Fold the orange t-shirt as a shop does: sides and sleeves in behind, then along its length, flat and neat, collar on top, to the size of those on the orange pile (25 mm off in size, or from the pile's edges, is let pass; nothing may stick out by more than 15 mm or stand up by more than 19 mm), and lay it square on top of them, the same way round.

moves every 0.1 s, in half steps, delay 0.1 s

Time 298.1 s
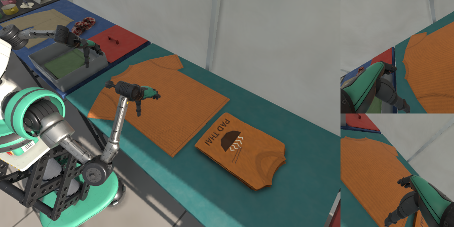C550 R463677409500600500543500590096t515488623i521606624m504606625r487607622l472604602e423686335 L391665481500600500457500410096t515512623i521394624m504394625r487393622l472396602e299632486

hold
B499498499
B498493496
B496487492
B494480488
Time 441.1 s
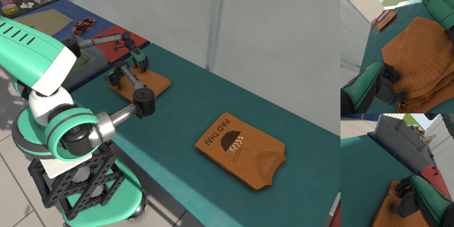C550 R404720488500600501425499566037t514522624i521574626m504573625r487567622l472566609e465663401 L440720527500600500425500566038t515484625i521431625m504431625r488433622l472433609e353663505

R509510493t500505500i500494500r500495500l500495500 L505510497t501492500i500506500m500505500r500505500l500505500
R509510493i500494500m500495500r500495500l500495500 L505510495t501492500i500506500m500505500r500505500l500505500
R509510495t500504500i500493499m500495500r500495500l500495500 L507510495i500506500m500505500r500505500l500505500
R509510495t501505500i500492499m500495500r500495500l500495500 Lt500496499i500506500m500505500r500505500l501505500
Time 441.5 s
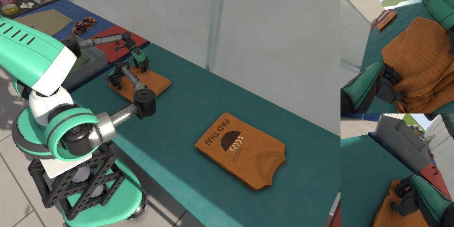C550 R405720487499600501425499566029t514526624i521571626m504569625r487561622l472560609e466663400 L441720526500600500425500566029t515480625i521436626m504436625r488439622l472439609e353663505

R509510495i500492499m500495500r500494500l500495500 L505510497i500507500m500505500r500505500l501505500
R509510495t500505500m500494500r500494500l500495500 Li500507499m500505500r500505500l500505500
Rt500505500i500494500m500494500r500494499l500495500 Li500508499m500505500r500505500l500505500
Rt500506500i500494500m500494500r500493499l500495500 Li500507499m500505500r500505500l500505500
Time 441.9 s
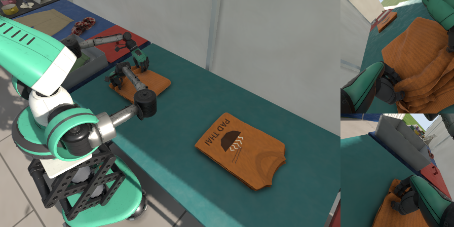C550 R406720486499600501425499566021t515529625i521566626m504565626r487556622l472554609e467663399 L442720525500600500425500566023t515480625i521443626m504442625r488445622l472445609e354663505

Rt500506500i500494500m500493500r500494499l500496500 Li500506500m500505500r500505500l500505500
Rt500507499i500492499m500493499r501494500 L500512502i500507499m500505500r500505500
Rt500508499i500492499m500498499r501495500 Li500508498m501506500r500505500
Rt500508499i500492499 L500510502m501506500
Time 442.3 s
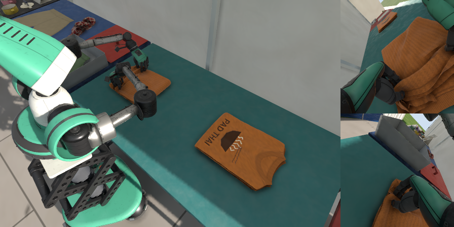C550 R406720486499600501425499566013t515533625i521561626m504561626r487550622l472549609e467663399 L442720525500600500425500566018t515480625i521448626m503446626r488450622l472451609e354663505

Rt501503499i500495499m500498499r500499499 Lm500506500
Rt502521493i499487496m501492498r500502499l501504500 Lt501483498i499506498m500503498
Rt505536483i499479491m501487496 Lt503466490i498514493m501507495
Rt507545474i499474487m501485494 Lt505453480i497522488m501512493
